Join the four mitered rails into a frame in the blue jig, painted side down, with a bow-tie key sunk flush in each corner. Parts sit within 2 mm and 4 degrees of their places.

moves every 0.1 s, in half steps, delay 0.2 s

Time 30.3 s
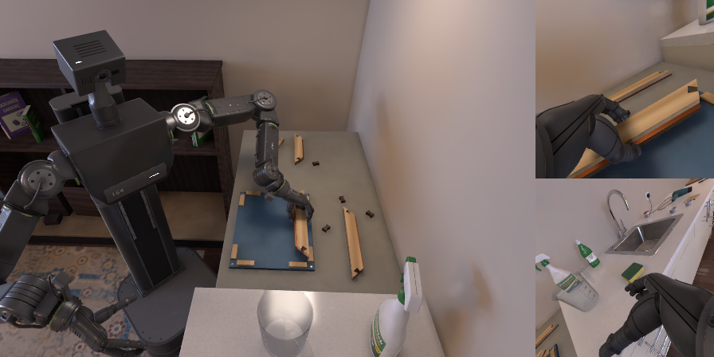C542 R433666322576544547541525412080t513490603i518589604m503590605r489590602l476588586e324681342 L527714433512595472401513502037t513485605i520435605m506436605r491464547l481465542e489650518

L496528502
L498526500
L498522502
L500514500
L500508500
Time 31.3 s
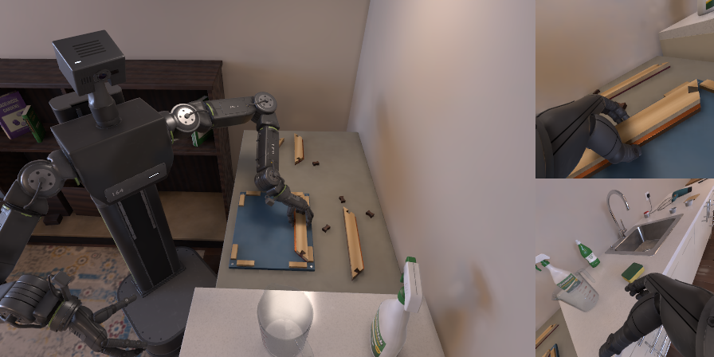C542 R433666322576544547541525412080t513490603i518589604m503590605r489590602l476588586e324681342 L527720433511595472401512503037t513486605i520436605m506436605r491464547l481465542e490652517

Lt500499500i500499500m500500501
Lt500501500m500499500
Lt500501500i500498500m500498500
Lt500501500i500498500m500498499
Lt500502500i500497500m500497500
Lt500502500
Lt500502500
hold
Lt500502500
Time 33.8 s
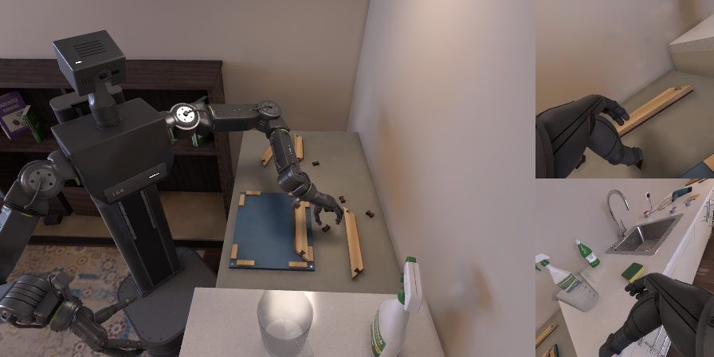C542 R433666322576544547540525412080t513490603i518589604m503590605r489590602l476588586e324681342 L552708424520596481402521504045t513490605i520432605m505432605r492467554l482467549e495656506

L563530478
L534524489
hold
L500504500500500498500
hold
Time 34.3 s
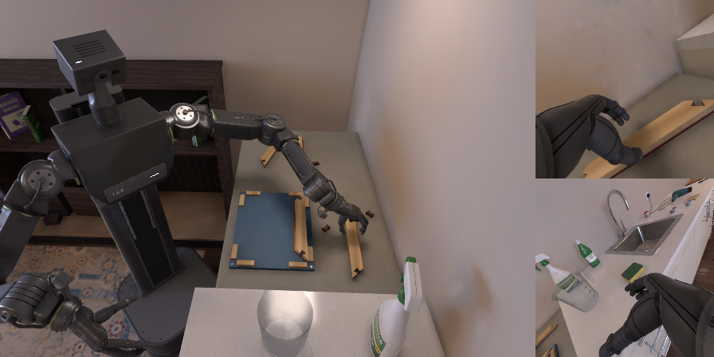C542 R433666322576544547540525412080t513490603i518589604m503590605r489590602l476588586e324681343 L570713418519596481402520506045t513490605i520432605m505432605r492466555l482467550e498660493

L496500500
hold
L496512500
L496530502
L496542502
L496546502
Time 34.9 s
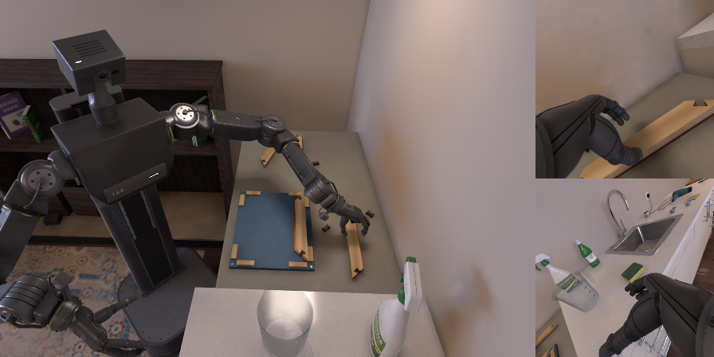C542 R433666322576544547541525412080t513490603i518589604m503590605r489590602l476588586e324681343 L571715418519596481402521506045t513490605i520432605m505432605r492466555l482467550e498661492

L496538502
L494528502
L494516502
hold
hold
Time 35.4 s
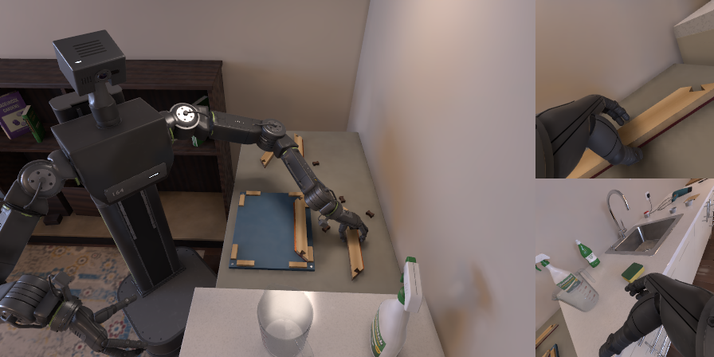C542 R433666322576544547541525412080t513490603i518589604m503590605r489590602l476588586e324681343 L571723418519596481402521506045t513490605i520432605m505432605r492466555l482467550e497664491

Lt499495500i500506500m500506500
Lt499489500i500511500m500511500
Lt500496500i500501500m500502500
Lt501490498i500504499m500505498r500500499l500500499
Lt501483496i499506498m499508497r500500497l501500498
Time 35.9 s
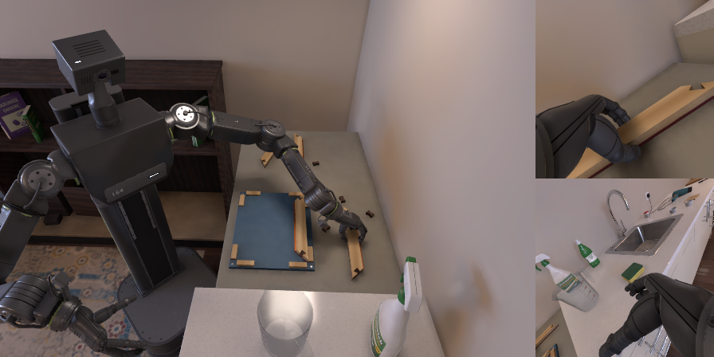C542 R433666322576544547541525412080t513490603i518589604m503590605r489590602l476588586e324681343 L571723418519596481402521506035t512485605i520438606m506437606r492466555l482467550e497665490

Lt501480495i499509498m499510497
Lm499511497l501500498
Lr500500498l500500498
Li499508499r500500498l500500498
Lr500500498l500500498
hold
Lr500500498l500499498
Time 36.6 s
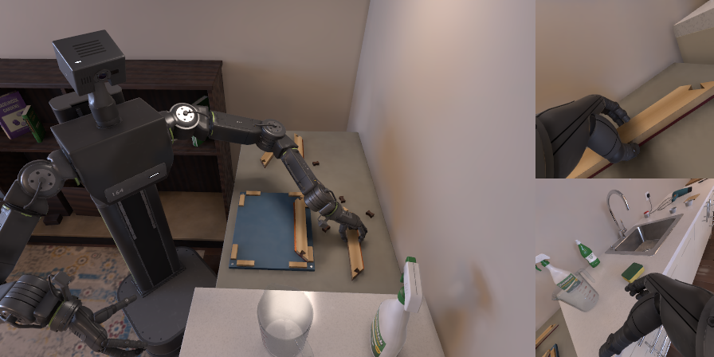C542 R433666322576544547541525412080t513490603i518589604m503590605r489590602l476588586e324681343 L571723418520596481402521506033t512483604i519438605m505436605r492467551l482467546e497665490

L496498502
L496474502
L496446502r500499499l500499499
L494416500t501487498i500505499m500509498r500499499
L492406500l500499499e510464498
L494428500t502485497i500507499r499499499e508474492
L494460500t502483496m500510497
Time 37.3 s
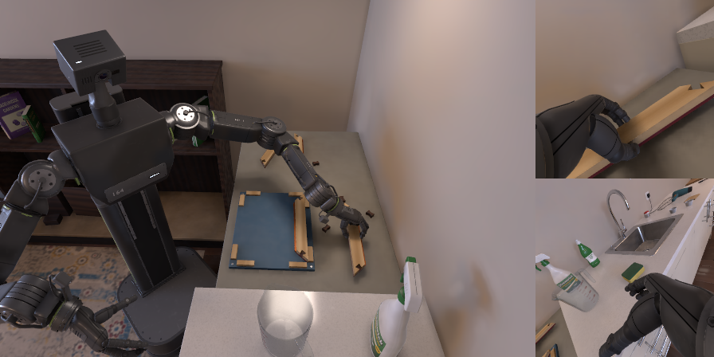C542 R433666322576544547541525412080t513490603i518589604m503590605r489590602l476588586e324681343 L571716418519596481402521506033t512483604i519438605m505436605r492466548l482466544e498662492

Lt502481495i499508498m500511496
Lr500499499
hold
hold
hold
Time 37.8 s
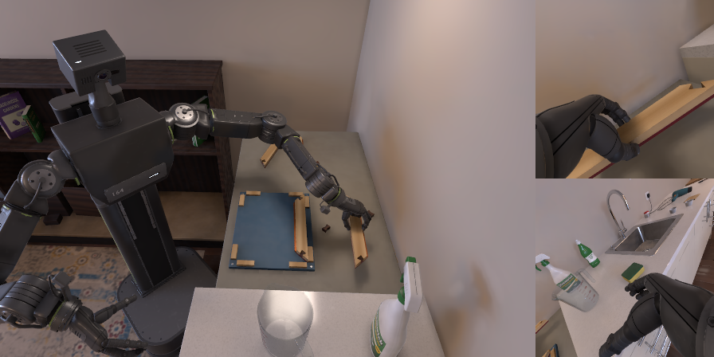C542 R433666322576544547541525412080t513490603i518589604m503590605r489590602l476588586e324681343 L571707418519596481402521506033t512483604i519439605m506437605r491465547l482465543e498658494

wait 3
B497498504
B488490516
B476480532
B467471545
L482488504 B461465553
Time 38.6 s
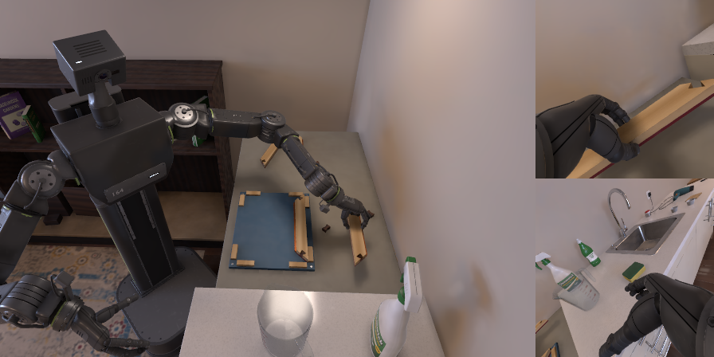C542 R434666323575544549542525413080t513490603i518589604m503590605r489590602l476588586e323681342 L570708422519596482402520504033t512483604i519438605m506436605r491464547l482465543e495658497

B460464555
B463468550
B471475538
B483485523
hold
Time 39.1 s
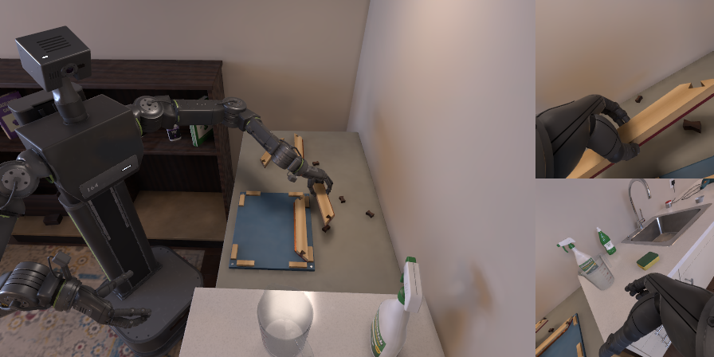C542 R428665338565544562558524422080t513490603i518589604m503590605r489590602l476588586e319681336 L544705460523596485403522486033t512483604i519439605m506436605r491464547l482465543e460658519

hold
L514514504
hold
hold
hold
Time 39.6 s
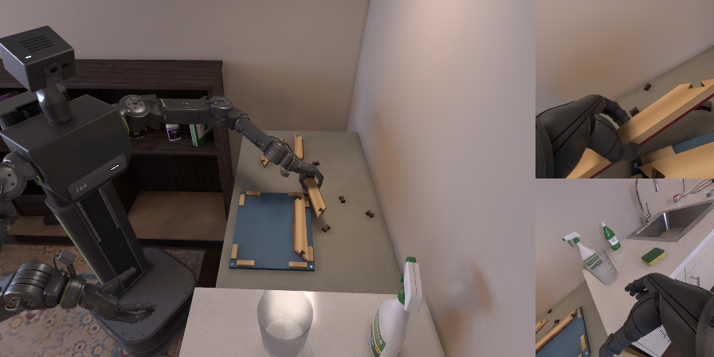C542 R430666340562544565560525424080t513490603i518589604m503590605r489590602l476588586e322682335 L541708467523596486404520482033t512483604i519439605m506436605r491464547l482465543e452659521

hold
hold
hold
hold
hold
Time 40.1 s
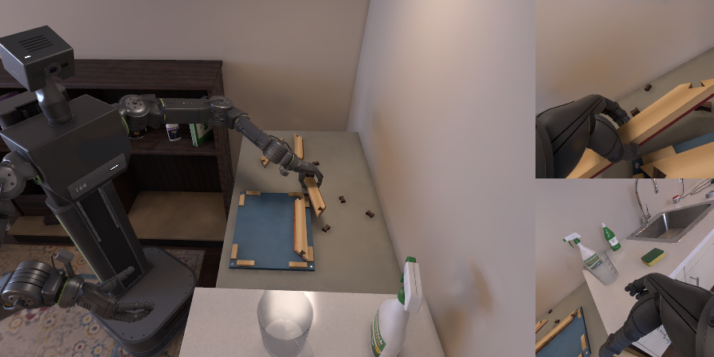C542 R429666340563544564560525424080t513490603i518589604m503590605r489590602l476588586e321682335 L540707467523596486404521482033t512483604i519439605m506436605r491464547l482465543e452659521

hold
hold
L482488492500502500500
L464474483500504500500
L437464468500508500500
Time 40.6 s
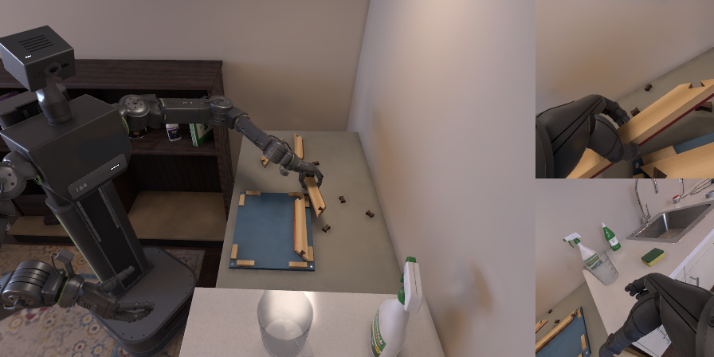C542 R429666341563544564560525424080t513490603i518589604m503590605r489590602l476588586e321682335 L540707467523596486404521482033t512483604i519439605m506436605r491464547l482465543e452659521

L415464456500510500500
L397472445500510500500
L389480441500510500500
L385490439500510500500
L385498439500510502500
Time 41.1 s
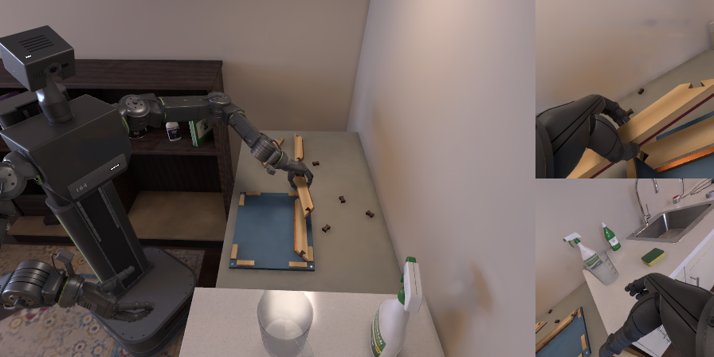C542 R429666341563544564560525424080t513490603i518589604m503590605r489590602l476588586e321682335 L527701460523596485403521487033t512483604i519439605m506436605r492464547l482465543e450657526

L383506439500510502500e504504490
L385512439500510502500
L387520441500510502500
L389528441500510502500e517502468
L397540443500510502500e527476461
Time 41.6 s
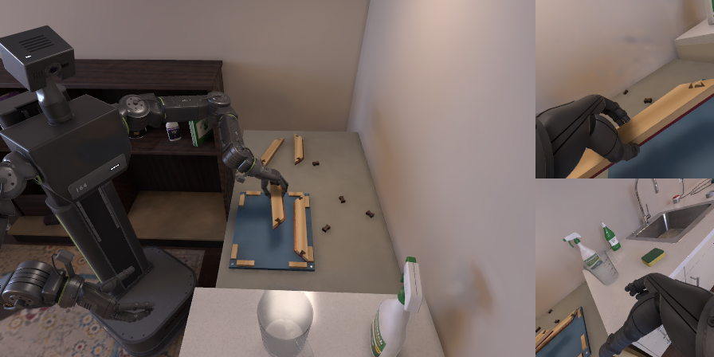C542 R429666341563544564560525424080t513490603i518589604m503590605r489590602l476588586e321682335 L504700448522596484403522494033t512483604i519439605m506436605r491464547l482465543e450658527

L407548450500510500500e535452449
L427552464500508500500e531456453
L447550477500506500500e521478461
L468536487500504502500e511494476
L484520496
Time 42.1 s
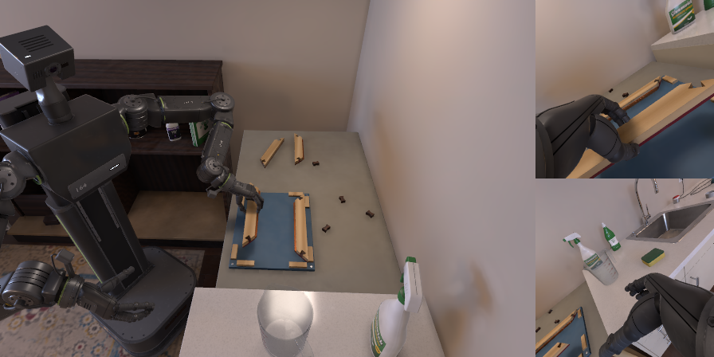C542 R429666340563544564560525424080t513490603i518589604m503590605r489590602l476588586e321681335 L483708436521596482402522500033t512483604i519439605m506436605r492464547l482465543e455654518

hold
hold
hold
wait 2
L500502502
L502502502
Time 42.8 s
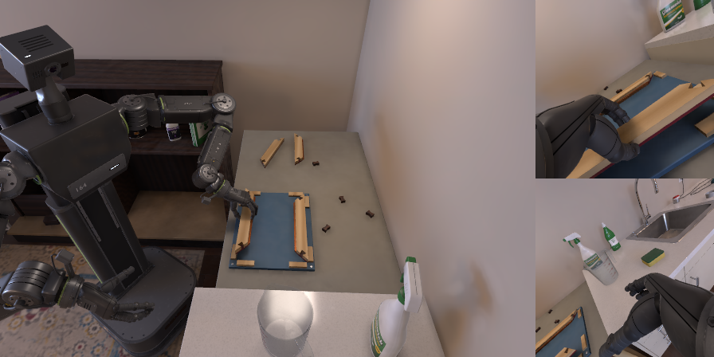C542 R429666340563544564560525424080t513490603i518589604m503590605r489590602l476588586e321681335 L480712434520596482402521502033t512483604i519439605m506436605r491464547l482465543e456654515

hold
hold
hold
L496508500504500500500e508482486
L496512502508498500500e515468474
L498516502e513474474
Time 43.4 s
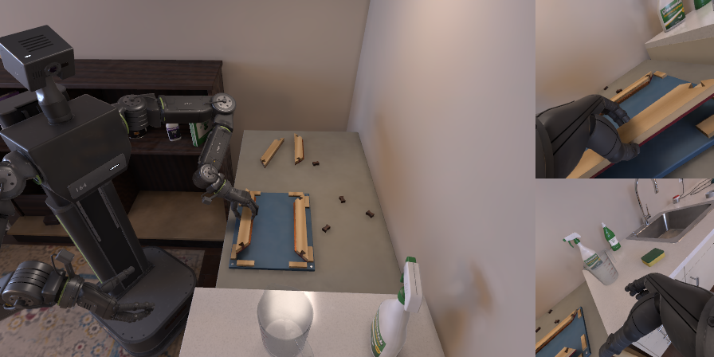C542 R429666340563544564560525424080t513490603i518589604m503590605r489590602l476588586e321681335 L480713435520596482402521502033t512483604i519439605m506436605r491464547l482465543e456654515

L500518502e506490484
L498524502e502504490
L498528502e502504492
L498528502i500507499m499512496e502506492
L498522500
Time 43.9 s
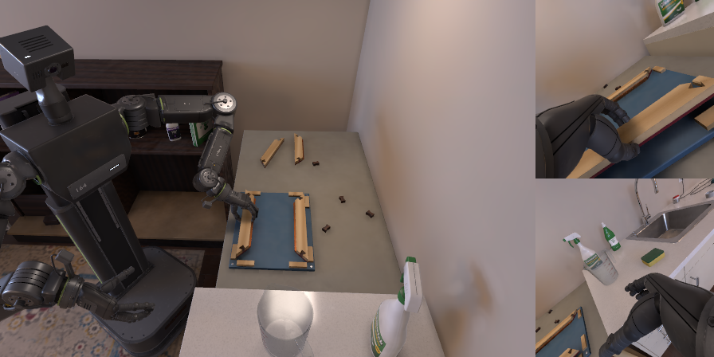C542 R429666340563544564560525424080t513490603i518589604m503590605r489590602l476588586e321681335 L480717435520597486402521502033t512483604i519439605m506436605r491464547l482465543e457651512

L494516500
L492508502
L492504502
hold
hold
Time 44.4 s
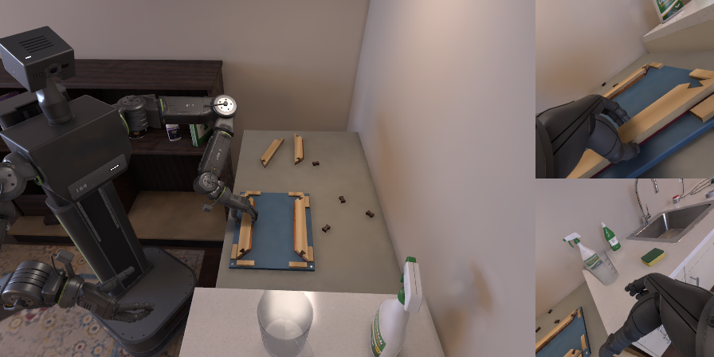C542 R429666340563544564560525424080t513490603i518589604m503590605r489590602l476588586e322682335 L479720435520597485402521502033t512483604i520438605m505436605r492464547l482465543e458653510

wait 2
L498504500t501487497i500506499m500510497
Lt500495499i500502500m500503499
Lt500501500i500499500m500499500
Lt500501500i500499500
L500502500t500502500i500498500m500498500
Lt500502500m500498500
hold
Lm500498501
Lm500500501
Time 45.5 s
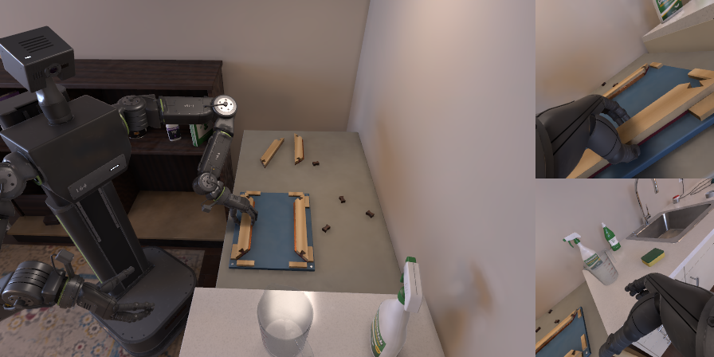C542 R429666340563544564560525424080t513490603i518589604m503590605r489590602l476588586e322682335 L479720435520597486402521502038t512485604i520435605m505434605r491464547l482465543e458653510

Lm500501500
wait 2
L498474502t501504500i500498500m500498500
L502448510e497466522
L517432538498500506500t500504500i500497500r500500503l500501501e485450558
L532434571496500512500t500502500r500501503l500502505e466450593
L544446597498500512500r500502506l500501503e449460615
L549456609502502508500r500500504e439472613
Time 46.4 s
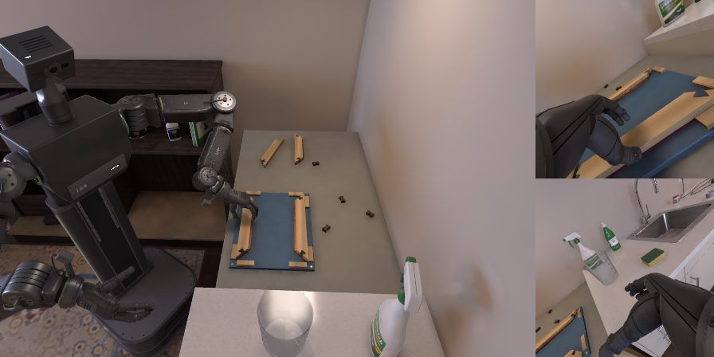C542 R429666340563544564560525424080t513490603i518589604m503590605r489590602l476588586e321682335 L480713436520597485402520502044t513489604i520433605m505432605r492464547l482465543e457649514

L551468615506502504500r500500503l500500501e435482602
L553474615512502502500r500500502
L553480617516502500500r500501502
L555484617518504500500l501500501
L555490617520504500500r500500501l501500501
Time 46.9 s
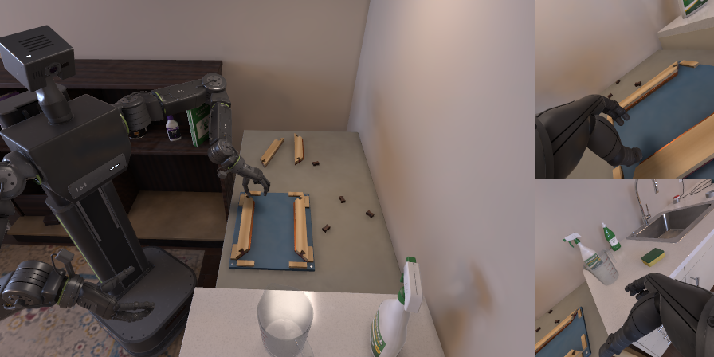C542 R429666341563544564560525424080t513490603i518589604m503590605r489590602l476588586e321682335 L490704458513598487401514503045t512490604i520432605m505432605r492466553l482467547e445643536

L555492617522504499500r500500501l500500501
L553494617526506499500l500500501
L553496617528506501500l500500501
L553500617528506501500l500500501
L553502617528506501500l500500501
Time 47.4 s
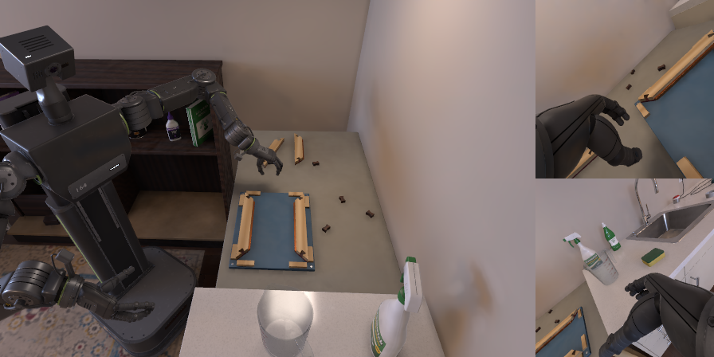C542 R429666341563544564560525424080t513490603i518589604m503590605r489590602l476588586e322682335 L502701483513599501401513509045t512490604i520432605m505432605r492466555l482467548e434644548

L555506615528506503500
L553508617528506503500
L553510615528506503500
L553512615528506503500
L553518615526506503500
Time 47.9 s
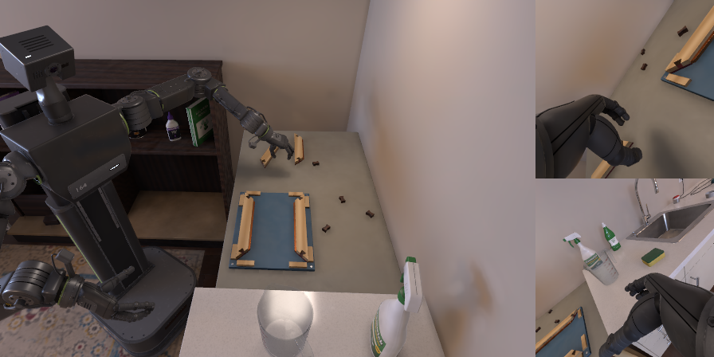C542 R429666341563544564560525424080t513490603i518589604m503590605r489590602l476588586e322682335 L514702509511597520402508516045t513490604i520432605m505432605r492466556l482467550e429644551

L553522615520504500500
L551526613512502496500
L549530609502498492500
L542534595488492486500
L532534581474486481500
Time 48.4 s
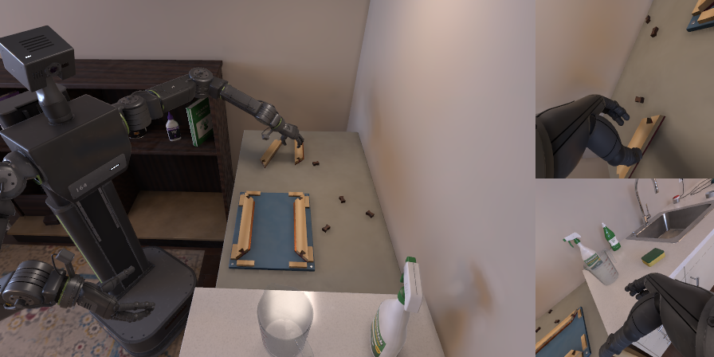C542 R429666341563544564560525424080t513490603i518589604m503590605r489590602l476588586e322682335 L525705534510593535402503520045t512490604i520432605m505432605r492466556l482467550e431644550

L523534561467484479500
L515528544467484479500
L507520526476488483500
hold
hold
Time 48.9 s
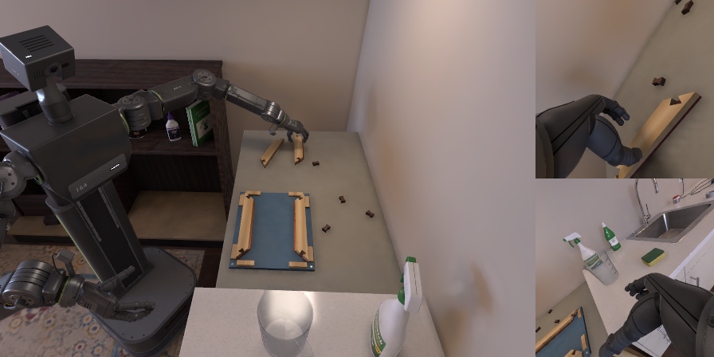C542 R429666341563544564560525424080t513490603i518589604m503590605r489590602l476588586e322682335 L533713550518596521402516510045t512490604i520432605m505432605r492466556l482467550e433645548

hold
hold
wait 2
L498500496
L496500496
hold
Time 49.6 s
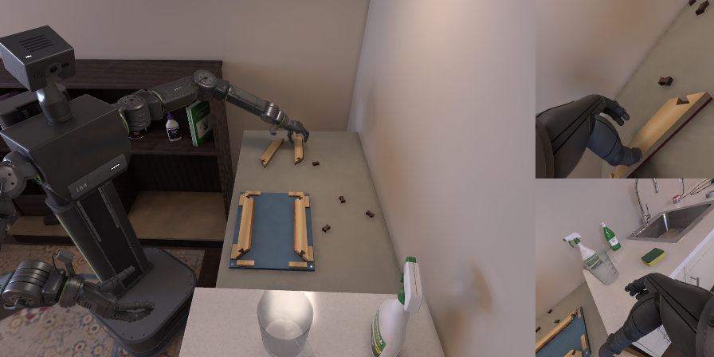C542 R429666341563544564560525424080t513490603i518589604m503590605r489590602l476588586e322682335 L533714551522596517402521506045t512490604i520432605m505432605r492466556l482467550e434646548

hold
hold
L498520500
L498538500498498502500
L498548500
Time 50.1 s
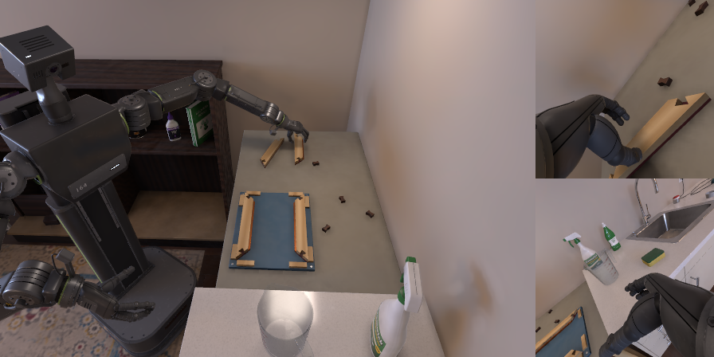C542 R429666341563544564560525424080t513490603i518589604m503590605r489590602l476588586e322682335 L533714551522596516402521506045t512490604i520432605m505432605r492466556l482467550e433646548

L500546498
L498534500
L498522500
hold
hold
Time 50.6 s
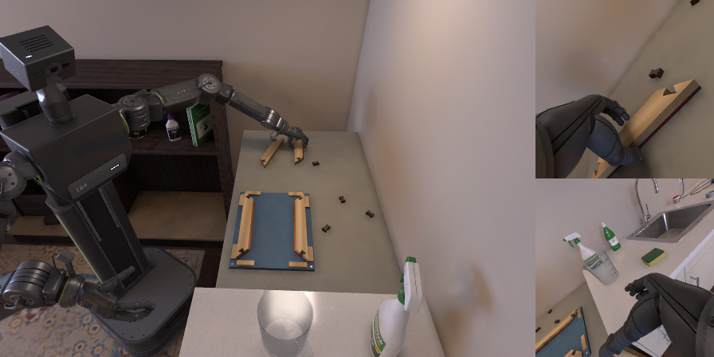C542 R429666341563544564560525424080t513490603i518589604m503590605r489590602l476588586e322682335 L533722551521597516402520505045t512490604i520432605m505432605r492466556l482467550e437648544

hold
Lt500497500i500503500m500503500
Lt500491500i500508500m500509500
Lt500497500i500504500m500504500
Lt501493499i500503499m500503499r500500499
Lt501487498i499505499m500505498r500500497l501500498
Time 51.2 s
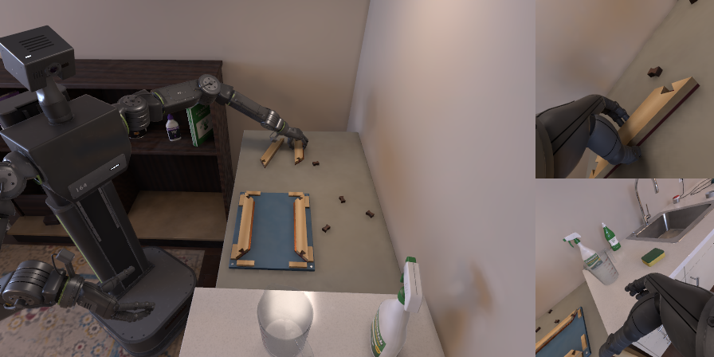C542 R429666341563544564560525424080t513490603i518589604m503590605r489590602l476588586e322682335 L534723551521597516402520505036t512485604i520436606m505437606r492466556l482467550e438648544

Lt502480495i499509498m500509497
Lt501482496
Lt501482496i499510498m500510497r500500498l501500498
Lr500500498
Lr500500498l500500498
Lr500500498l500500498
hold
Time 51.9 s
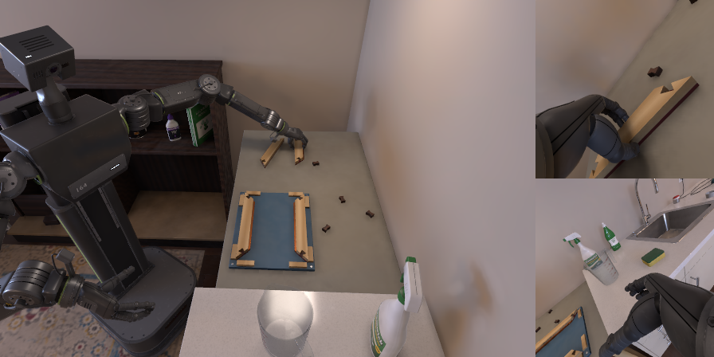C542 R429666341563544564560525424080t513490603i518589604m503590605r489590602l476588586e322682335 L534723551521597516402520505032t513482604i520437605m506438605r492466551l482467546e438648544

Lr500500498l500500498
L496490498
L496466498
L494446492500506498500r500499499l500499499
L490436480500518498500
L483440464500530500500
L477450445500538500500
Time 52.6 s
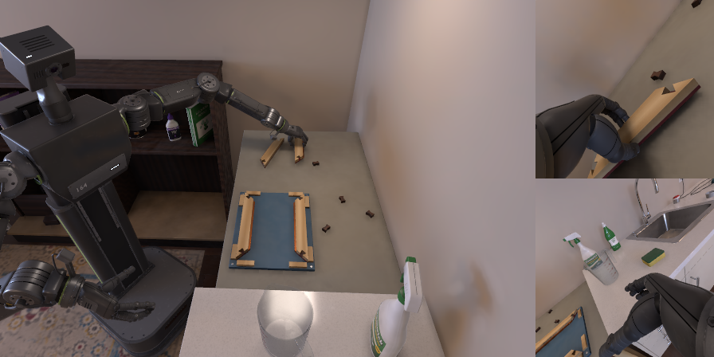C542 R429666341563544564560525424080t513490603i518589604m503590605r489590602l476588586e322682335 L533719551521596516402520506032t512482604i520438605m506438605r492466549l482467544e436647546

L474462431500542500500r499499499l500499500
L470470421500546500500
L466476415500546500500
L464480411500546500500
L464484407498546500500
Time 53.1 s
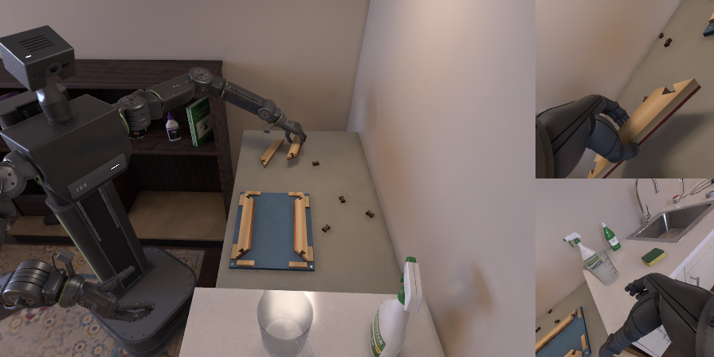C542 R429666341563544564560525424080t513490603i518589604m503590605r489590602l476588586e322682335 L530709540524596511407520531032t512482604i520438605m506438605r491465547l482465543e429644551

L464488405498548500500
L464490403498548500500
L464494401500546500500
L462496401500546502500
L462498401500546502500
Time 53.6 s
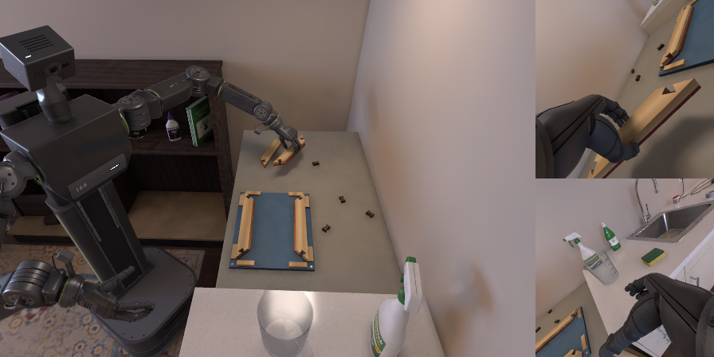C542 R429666341563544564560525424080t513490603i518589604m503590605r489590602l476588586e322682335 L523705520527596502423520560032t512482604i520438605m506438605r491465547l482465543e427643553

L462502401498548502500
L464504401498548500500
L464508403498546500500
L464510403500546500500
L466512407500546502500
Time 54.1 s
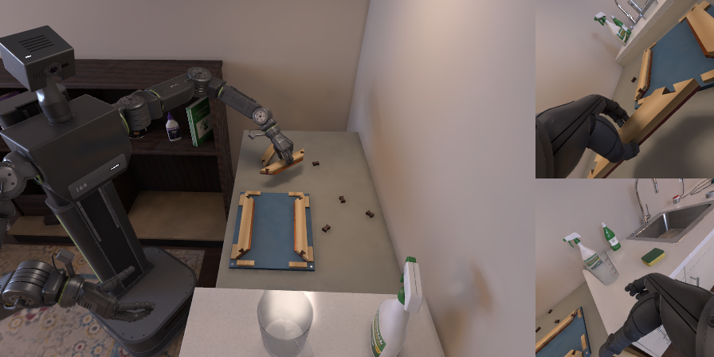C542 R429666341563544564560525424080t513490603i518589604m503590605r489590602l476588586e322682335 L515705500525596493447520582032t512482604i520438605m506438605r491465547l482465543e429644551

L466514411500546502500
L470518415500546500500
Re502498498 L470522419498546500500e543502459
L474528427498546500500
L477530439500544500500t502481496m499509498r500499499
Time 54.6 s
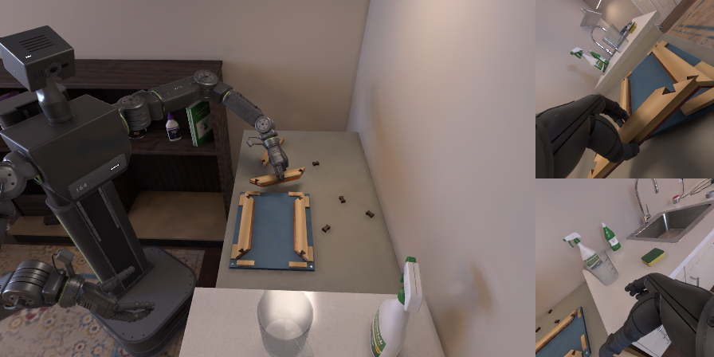C542 R429666341563544564560525424080t513490603i518589604m503590605r489590602l476588586e322682335 L509707480521597486477519595032t512482604i520438605m506438605r491465547l482465543e437645545

L483528456500534500500
L489518476500520500500
hold
hold
L498500500
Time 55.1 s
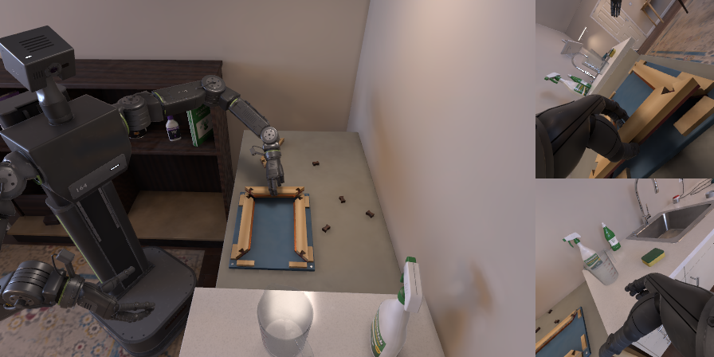C542 R429666340563544564560525424080t513490603i518589604m503590605r489590602l476588586e321682335 L505713468516597480504520598032t512482605i520438605m505438605r491464547l482465543e444646537

hold
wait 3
L500500502
hold
hold
hold
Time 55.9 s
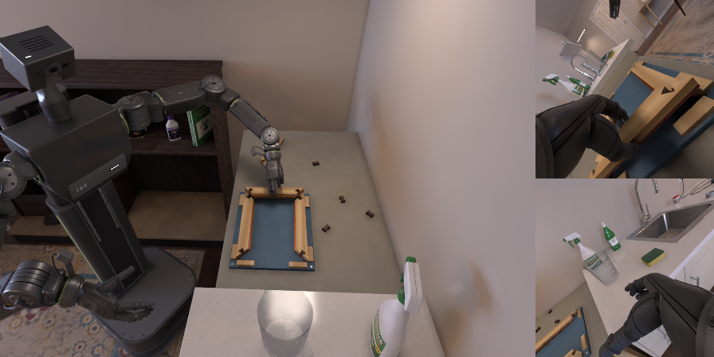C542 R429666341563544564560525424080t513490603i518589604m503590605r489590602l476588586e321682335 L504713468516597480505520598032t512482605i520438605m505438605r491464547l482465543e445646537

L498498502502502502500
L498496502506502502500
L500502502
L498510500
L498518500
L498520500
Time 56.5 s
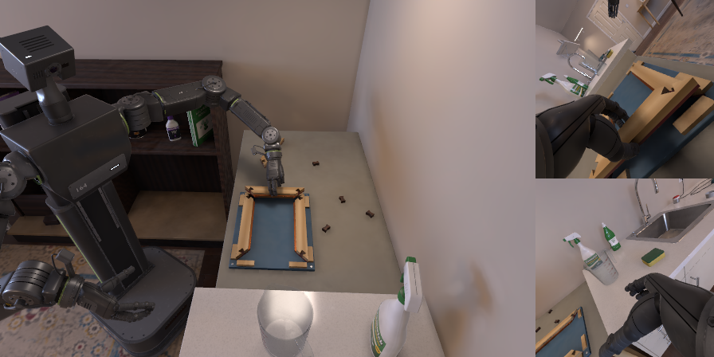C542 R429666341563544564560525424080t513490603i518589604m503590605r489590602l476588586e321682335 L505713468515597482505517598032t512482605i520438605m505438605r491464547l482465543e445646536

L498518498
L498514494
L498514494
L498516494
L498518498
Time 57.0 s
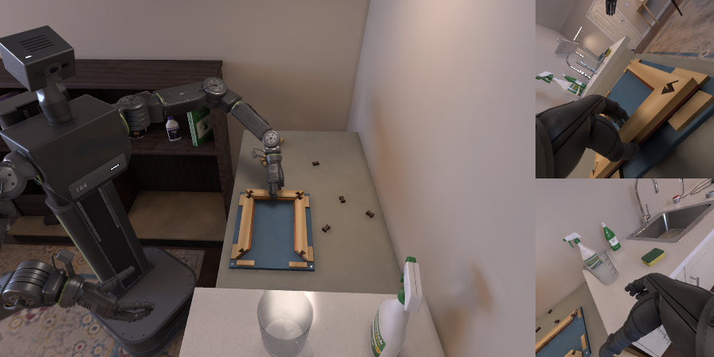C542 R429666341563544564560525424080t513490603i518589604m503590605r489590602l476588586e321682335 L505717467515597482505517598032t512482605i520438605m505438605r491464547l482465543e446647535

L498518502
L498514504
L498508504
hold
hold
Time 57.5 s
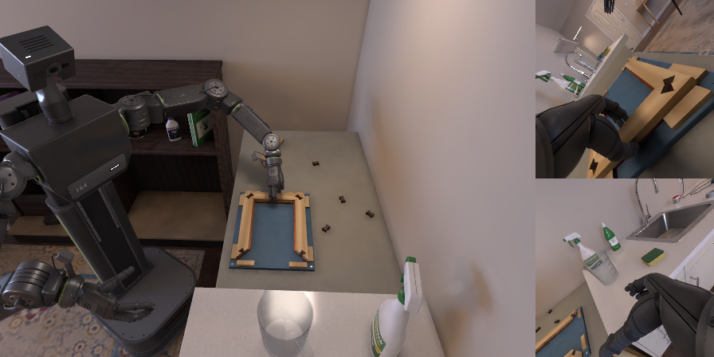C542 R429666340563544564560525424080t513490603i518589604m503590605r489590602l476588586e321682335 L505720467515597482505517598032t513482605i520437605m505438605r491464547l482465543e447649534

L498504504t501486496i500507499m500507498
Lt500495499i500503499m500503499
Lt500501500i500499500m500499500
Lt500502500i500499500
Lt500502500i500498500m500499500
Lt500503500i500498500m500498500
hold
Li500499500
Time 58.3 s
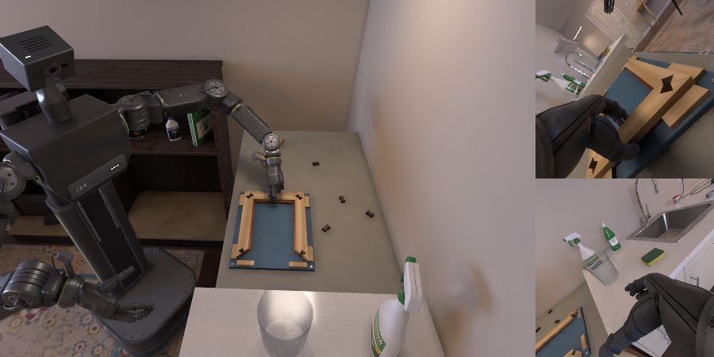C542 R429666340563544564560525424080t513490603i518589604m503590605r489590602l476588586e321682335 L505720467515597482505517598036t512484604i520435605m505435605r491464547l482465543e446649534

Li500499500
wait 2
L498488500t500504500i500496500m500497500r500501503l500501502
L498474500i500495500m500496500l500502503
L500460500t500506500i500493500m500495500r500503504l501502505
L498454500i500498500m500497500r500501505l500500503
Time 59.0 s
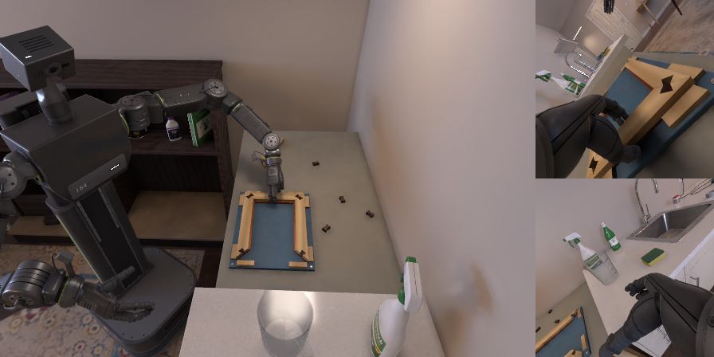C542 R429666341563544564560525424080t513490603i518589604m503590605r489590602l476588586e321682335 L505719468515597482505517598043t512487605i520431605m505432605r491465548l481466544e446649534

L498466500i500501500m500499500l500500503
hold
Lr500500502l501501502
Ll501500501
Ll501500501
